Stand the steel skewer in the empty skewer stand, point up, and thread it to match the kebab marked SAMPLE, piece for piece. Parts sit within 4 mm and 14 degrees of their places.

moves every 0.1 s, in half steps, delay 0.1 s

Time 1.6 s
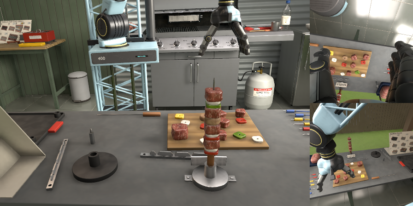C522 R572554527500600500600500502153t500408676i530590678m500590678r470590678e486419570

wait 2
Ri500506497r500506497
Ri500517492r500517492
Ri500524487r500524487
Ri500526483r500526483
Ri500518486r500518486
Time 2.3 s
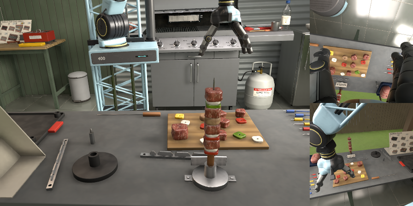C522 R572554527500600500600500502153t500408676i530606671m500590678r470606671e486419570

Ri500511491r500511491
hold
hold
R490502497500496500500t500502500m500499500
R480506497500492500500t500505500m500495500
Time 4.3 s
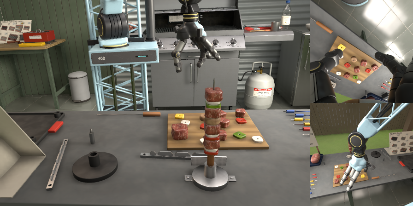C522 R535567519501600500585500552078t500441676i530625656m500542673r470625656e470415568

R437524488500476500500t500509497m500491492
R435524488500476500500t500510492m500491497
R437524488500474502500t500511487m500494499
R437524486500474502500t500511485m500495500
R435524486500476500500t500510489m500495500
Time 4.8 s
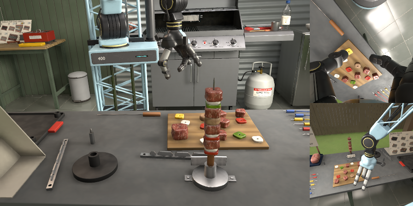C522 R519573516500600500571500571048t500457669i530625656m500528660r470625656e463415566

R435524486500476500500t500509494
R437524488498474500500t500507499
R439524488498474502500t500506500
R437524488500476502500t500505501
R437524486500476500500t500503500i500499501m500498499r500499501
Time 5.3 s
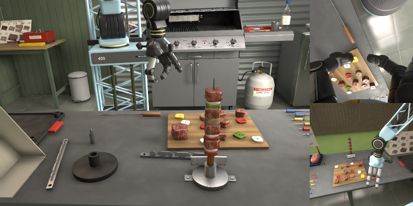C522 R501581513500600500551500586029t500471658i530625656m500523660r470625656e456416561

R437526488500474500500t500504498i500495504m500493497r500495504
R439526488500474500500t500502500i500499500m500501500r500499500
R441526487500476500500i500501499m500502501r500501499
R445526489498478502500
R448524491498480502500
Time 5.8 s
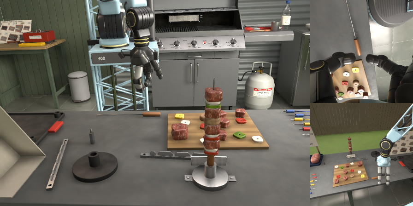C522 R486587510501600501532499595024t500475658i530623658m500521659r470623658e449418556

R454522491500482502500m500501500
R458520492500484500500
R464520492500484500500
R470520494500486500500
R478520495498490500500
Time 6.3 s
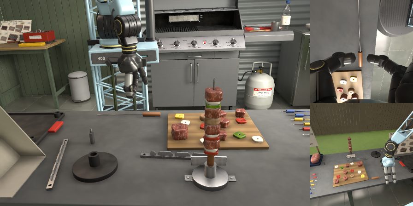C522 R475593507500600501515499599025t500475658i530625657m500523660r470625657e443420551

R484516497498492500500
R492510502
hold
R500500500
hold
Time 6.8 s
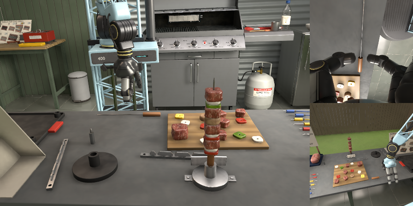C522 R471596507501600500509500600025t500475658i530625657m500523660r470625657e442422547

R500504500502500500500t500502500m500498500
R500524500506500500500t500505500m500495500e506518470
R502548500510500501500t500504499i500498502m500494498r500498502e505534442
R502562500508500500500t500501500i500501500m500499500r500501500e512542435
R502560500t500499500m500499500e521540441
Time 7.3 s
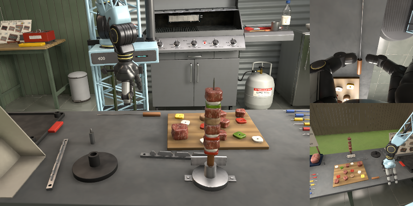C522 R471601507500600504509496600018t500478658i530624657m500519659r470624657e443425541

R500552502t500505497i500498502m500491496r500498502e527532453
R500544500t500501500i500499500m500500501r500499500e526528463
R500534500t500502500m500498500e522522473
R500524502t500500501i500503497m500504502r500503497e517516481
R500516500t500500501e513510487
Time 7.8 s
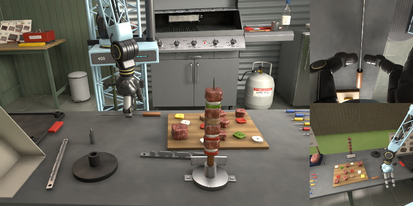C522 R471614507500600506509494599013t500480657i530621660m500516659r470621660e448434529

R500514500i500505496m500502501r500505496e509508490
Ri500505496r500505496e506504494
Ri500502498r500502498
hold
Rt500499502i500501499r500501499
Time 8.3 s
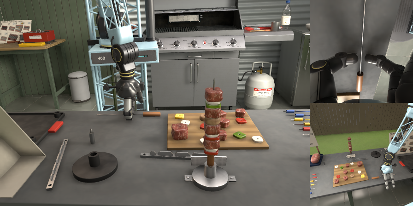C522 R471617507500600505509495599014t500481657i530624657m500518660r470624657e450436527

Rt500500501i500502498m500499500r500502498
Rt500504501m500495500
hold
Rm500495500
Rt500503501m500495500
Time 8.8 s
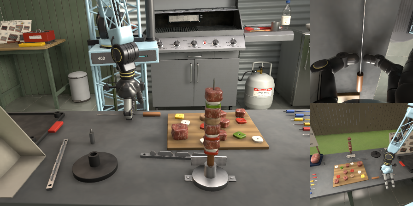C522 R471617507500600505509495600007t500484656i530622659m500514660r470622659e450436527

Rm500495500
Rt500503501m500495500
Rt500499500i500502498m500497498r500502498
Rt500505497i500499500m500489493r500499501
Rt500510494i500496503m500482488r500496504
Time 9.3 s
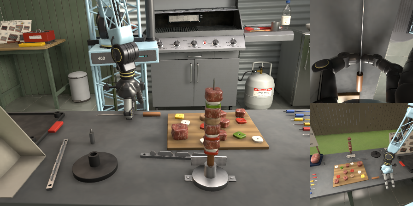C522 R471617507500600505509495600000t500486657i530622660m500509660r470622660e450436527

Rt500512493i500493505m500481487r500493506
R500492502t500513494i500494504m500481488r500491507
R500480500i500497502m500481488r500492506
R500468500i500499500m500483490r500494504
R498464498t500508496i500502498m500486492
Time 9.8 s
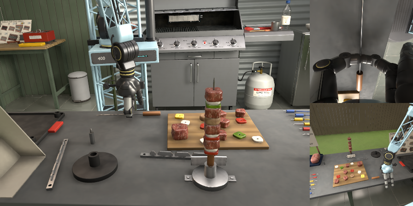C522 R471614507500600505509495600000t500489656i530606671m500505658r470611668e449434529

R495454484498498500500t500506497i500505497m500489494r500498501
R490450465496494502500t500504498i500508495m500493496r500499501e484472539
R484448437493488512500t500502499i500509493m500497498r500499500e508478533
R479452413493480524500t500500499i500508494m500500499r500503497e529490518
R474456392496474532500i500506495r500506495e538502498
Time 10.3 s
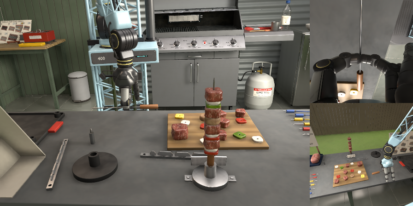C522 R469602498494600501502499600000t500489657i530611668m500505659r470608670e445428538

R471458380496472534500i500502499r500506496e543514482
R469460374496472536500i500500499m500499500r500504497
R467462376492472538500r500502498
R467462376490472537500i500504497r500502499
R467462376488472535500
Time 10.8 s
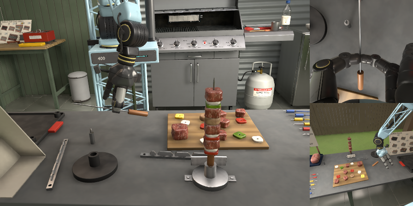C522 R460591467466594493478499597000t500488656i530611668m500505658r470614665e454431534

R465462374486472535500
R465464376484472535500
R465464378482470535500r500501499
R463464378480470535500
R463464380480472533500t500502499m500499500
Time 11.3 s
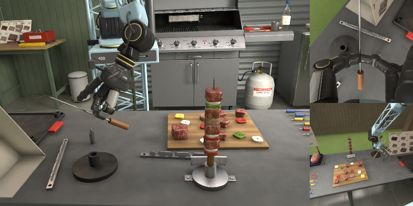C522 R449580431443577469451499587000t500488656i530618663m500505659r470617664e465440525

R465464384478472531500
R466470396481476525500
R471478410483480519500
R476492428489488511500
R483502447494494506500
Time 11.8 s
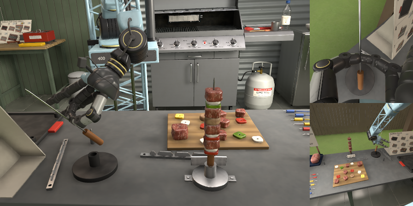C522 R442573407438561450437499578000t500488656i530619662m500505659r470617663e469446520

R492504471
R497502490
R500500500
hold
R498500502
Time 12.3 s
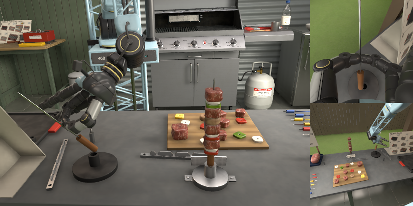C522 R440574402438559448436500577000t500488656i530619662m500505659r470617663e469449517

R491502512494500496500
R487502519492500492500
R485506519494500492500
R489508515496500496500
R494512508
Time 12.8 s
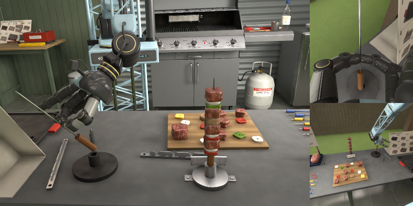C522 R438575405440559446436506577000t500488656i530619662m500505659r470617663e469447519

R496512504
R496512500
R498512500
R498508498500500502500
R498504500498500504500
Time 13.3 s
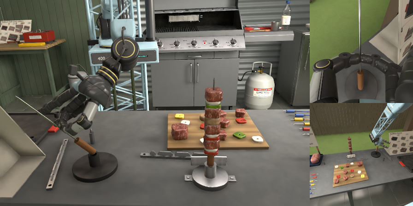C522 R437578406440559446436506577000t500488656i530619662m500505659r470617663e469448518

R504500504491500510500
R513494513487502515500
R521492517485502519500
R521490519483502521500
R521490519481502523500
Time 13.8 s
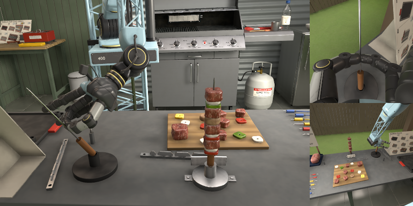C522 R439577408434547441436506577000t500488656i530619662m500505659r470617663e476450518

R525492521481502525500
R525498521481504525500
R523498519481504523500
R523500519481502523500
R523502521481502523500t500503499m500499501r500499501
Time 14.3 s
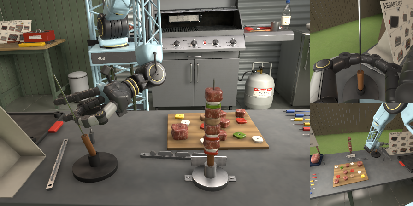C522 R445574413426522436436506577000t500488656i530619662m500505659r470617663e490458517

R525506521481502523500
R521512519483504519500
R515520513489502513500e529548486
R510526509494502508500t500503498m500499500r500501499
R504528504
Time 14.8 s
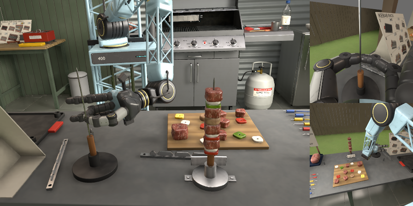C522 R451576417424502436436506576000t500489657i530619662m500506660r470616664e502470515

R502526502
R500520500500500502500r500499500
R498514500
hold
hold
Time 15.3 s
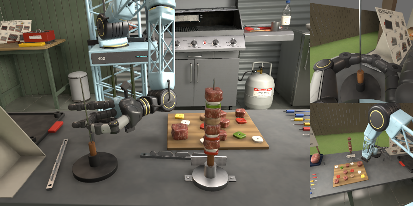C522 R451582418423500436436506577000t500489657i530619662m500506660r470616664e504477512

hold
R500502500t500502499i500501499
Rt500499500i500501500m500499500
Rm500501500
Rt500499500
R500502500t500499500i500501500m500502500
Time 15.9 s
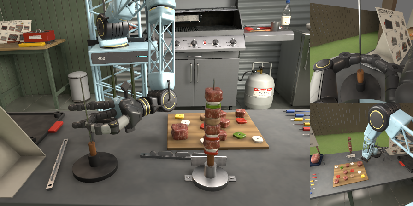C522 R451582418423500436436506577000t500488657i530618663m500506660r470616664e504477512

R502500502502502498500t500498500i500499501m500502500
R517496511506510496500t500494500i500500501m500506500
R539490522512520493500t500491500i500502498m500510500r500504497
R562490532517532487500t500489500i500505495m500512500r500507495
R574494534519538481500t500488500i500506495m500513500
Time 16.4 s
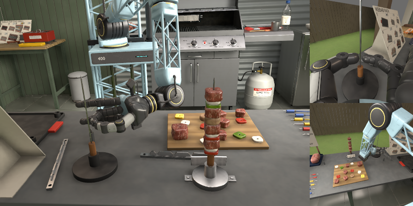C522 R458581422416509447447503585013t500479657i530620661m500516660r470620661e504474514

R580498535517542475500t500488502m500512500r500505496e486490497
R582502535516544473500t500488501i500502498m500512500e485502489
R582504535512546473500t500490502m500510500e489512485
R582506535510546473500i500501499
R582506533506544470500t500498499
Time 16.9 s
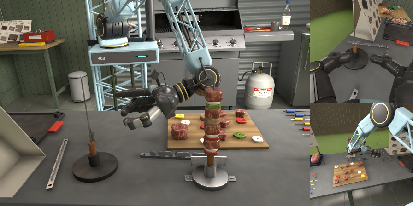C522 R477582431407532479478501598043t500465659i530624657m500532660r470624657e502473513

R580506533504544470500
R580506533502544472500t500500499m500501500
R580508533500546472500
R578508533498546470500
R578510533496546472500
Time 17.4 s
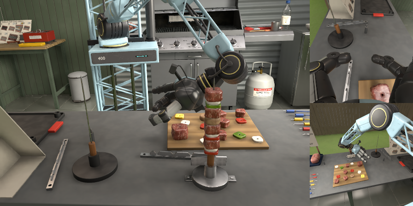C522 R498585440417555514517501599047t500464658i530625657m500534660r470624657e501479509

R580510533492544471500
R578510533490544473500
R578508535488544473500
R578510535488546473500
R580510537485546475500
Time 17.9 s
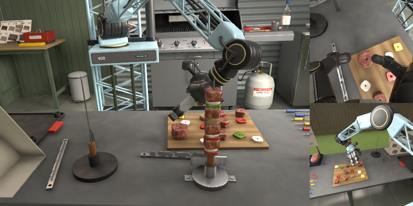C522 R520588450443574535553501585047t500464658i530625657m500534660r470624657e499481507

R578510537481546477500
R578510537479544477500
R580512537479544479500
R580512537477544481500
R580512537477544483500
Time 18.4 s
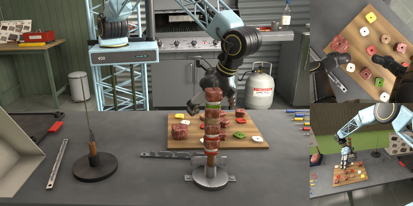C522 R541592459472589537581501558047t500464658i530625657m500534660r470624657e496472510

R580512539475544485500
R580514539473544486500
R582514539473544488500
R582514541473544490500
R580514539470544492500
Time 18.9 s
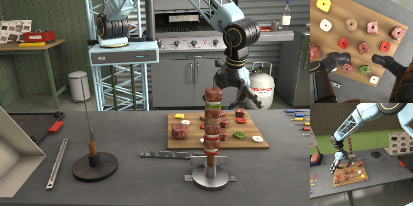C522 R562595468494598521597501522047t500464658i530625657m500534660r470624657e500461520

R578514539472542496500
R568512534476536499500
R555512527480528499500
R529506514486516499500
R510502507
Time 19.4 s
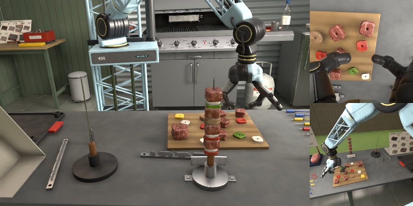C522 R580598476500600501600500490047t500464658i530625657m500534660r470624657e512456534

hold
hold
hold
hold
R498530500500504500500
